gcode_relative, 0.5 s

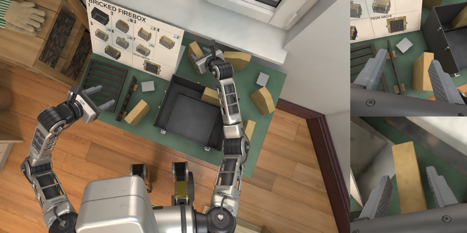R 677 -222 152, 60 32 -73, 46 -89 0, 50. L 478 141 322, 45 -53 -72, -76 -64 0, 60. Base. Camera 307 -111 1184, 10 0 -100, -5 -100 -1

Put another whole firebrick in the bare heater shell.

T1 G91 G1 X-0.1 Y0.1 Z-0.6 A0.0 B0.0 C0.0 S0.0
